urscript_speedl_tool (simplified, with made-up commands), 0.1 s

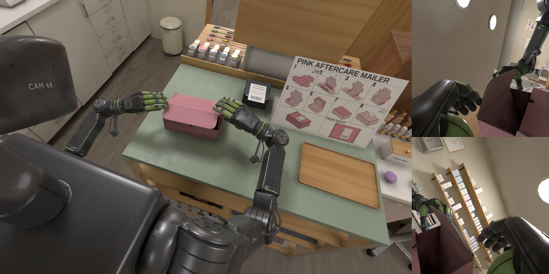R 93 581 492, -64 39 66, -56 -82 -6, 65, tips 15 7 125, 21 88 125, 4 87 125, -12 87 122, -28 90 109. L -143 603 534, 88 33 35, -47 76 45, 66, tips 15 -7 124, 21 -88 125, 4 -86 125, -12 -87 121, -27 -86 110. Base. Camera 1580, 5 83 55, 100 -5 0

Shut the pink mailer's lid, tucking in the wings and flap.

right: speedl(in_tool([-0.113, 0.051, -0.051, 0.20, 0.42, 0.70]), a=5)
right: rq_move(81)
right: set_thumb([0.000, 0.000, 0.000])
right: set_index([0.000, 0.000, 0.000])
right: set_middle([0.000, 0.000, 0.000])
right: set_ring([0.000, 0.000, 0.000])
right: set_little([0.000, 0.000, 0.000])
left: speedl(in_tool([-0.119, -0.065, -0.010, -0.10, 0.49, -0.69]), a=5)
left: rq_move(82)
left: set_thumb([0.000, 0.000, 0.000])
left: set_index([0.000, 0.000, 0.000])
left: set_middle([0.000, 0.000, 0.000])
left: set_ring([0.000, 0.000, 0.000])
left: set_little([0.000, 0.000, 0.000])
set_base([0.000, 0.000, 0.00])
